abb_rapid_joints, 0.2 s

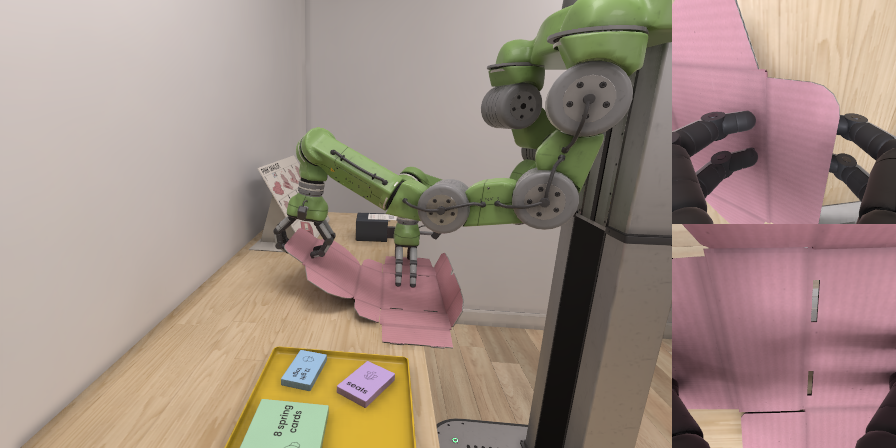R joints -15 -49 65 91 128 137 55, 331 -128 -5, 1 1 -100, 2 100 1, 126, tips 18 -102 127, 18 102 129, -18 102 129, -18 -104 127. L joints -19 13 54 49 126 136 -35, 588 35 100, 15 0 -99, 99 -2 15, 46, tips 18 31 131, 18 -31 130, -18 -31 130, -18 32 131. Torso joints 662. Base. Camera 405 917 418, 11 -96 -26, -99 -12 1
T_ROB_R: MoveAbsJ [-15.2,-48.6,65.3,91.4,128.4,137.2,54.5], vmax, fine, tool0;
T_ROB_R: g_MoveTo 126.1;
T_ROB_R: Set_thumb [18.3,-101.7,126.7];
T_ROB_R: Set_index [18.4,101.8,128.8];
T_ROB_R: Set_middle [-18.4,102.0,128.7];
T_ROB_R: Set_ring [-18.4,-104.0,127.2];
T_ROB_L: MoveAbsJ [-19.0,13.0,53.6,48.6,125.9,136.4,-34.5], vmax, fine, tool0;
T_ROB_L: g_MoveTo 46.1;
T_ROB_L: Set_thumb [18.4,31.3,130.8];
T_ROB_L: Set_index [18.4,-30.8,130.5];
T_ROB_L: Set_middle [-18.4,-30.8,130.4];
T_ROB_L: Set_ring [-18.4,31.7,130.8];
Set_torso [662.3];
Set_base [0.0,0.0,0.0];

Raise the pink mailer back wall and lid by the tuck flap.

T_ROB_R: MoveAbsJ [-15.2,-47.7,63.9,90.7,129.1,136.0,55.5], vmax, fine, tool0;
T_ROB_R: Set_thumb [17.9,-100.7,126.7];
T_ROB_R: Set_index [18.4,102.4,128.1];
T_ROB_R: Set_middle [-18.4,102.1,128.3];
T_ROB_R: Set_ring [-18.4,-100.6,129.5];
T_ROB_L: MoveAbsJ [-20.4,4.7,60.9,55.2,122.4,138.8,-35.7], vmax, fine, tool0;
T_ROB_L: g_MoveTo 46.0;
T_ROB_L: Set_thumb [18.4,31.1,131.3];
T_ROB_L: Set_index [18.4,-31.3,130.2];
T_ROB_L: Set_middle [-18.4,-30.1,130.7];
T_ROB_L: Set_ring [-18.4,30.1,130.0];
Set_torso [661.4];
Set_base [0.1,0.0,0.0];
